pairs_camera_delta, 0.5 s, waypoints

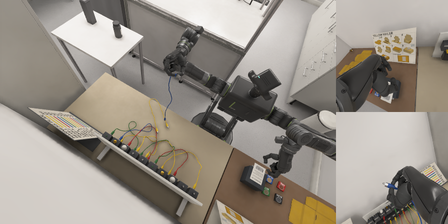R 31 -143 654, 10 99 -7, -92 7 -39, 1, tips 17 34 106, 18 56 108, 6 45 62, -10 43 56, -22 42 51. L 490 275 792, -36 43 83, -7 -90 43, 12, tips 17 -28 107, 17 -66 108, 6 -43 74, -10 -40 66, -21 -39 59. Base. Camera 1105, 9 -44 -89

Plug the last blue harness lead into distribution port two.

R: position x=+0 y=+0 z=+0 grip=-1 thumb thumb_x=+3 thumb_y=+19 thumb_z=-11 index index_x=+4 index_y=-18 index_z=-13 middle middle_x=+0 middle_y=+0 middle_z=+0 ring ring_x=+0 ring_y=+0 ring_z=+0 little little_x=+1 little_y=-1 little_z=+1 | L: position x=+0 y=+0 z=+0 grip=+1 thumb thumb_x=+0 thumb_y=+0 thumb_z=+0 index index_x=+0 index_y=+0 index_z=+0 middle middle_x=+0 middle_y=-1 middle_z=+0 ring ring_x=+0 ring_y=+1 ring_z=-1 little little_x=+0 little_y=+0 little_z=-1 | base forward=+0 left=+0 turn_left=+0.0
